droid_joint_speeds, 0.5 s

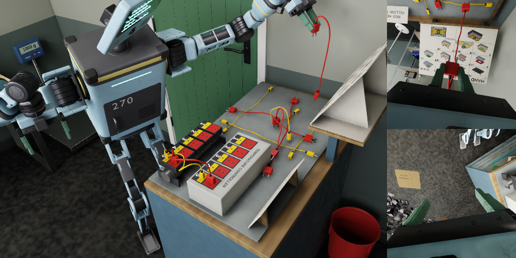R joints 137 77 -79 125 -63 115 -126, 321 -367 311, 0 0 -100, 0 100 0, 110. L joints 117 83 -45 78 79 -94 -2, 454 663 435, 70 8 -71, -12 99 0, 31. Torso joints 451. Base. Camera 1303 -342 936, -71 36 -60, 52 85 -11

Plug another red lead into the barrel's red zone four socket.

[0.07, -0.01, -0.02, -0.01, 0.03, 0.02, 0.01, 0.00, 0.68, -0.52, -0.07, -0.45, 0.04, -0.51, -0.39, 0.84, -0.009, 0.000, 0.000, 0.000]
